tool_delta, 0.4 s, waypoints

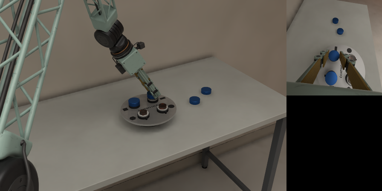R 10 674 1180, 45 87 22, 44 0 -90, 49. Base. Camera 787, -2 51 86, 100 4 0

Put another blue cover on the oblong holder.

R496500507500500500494
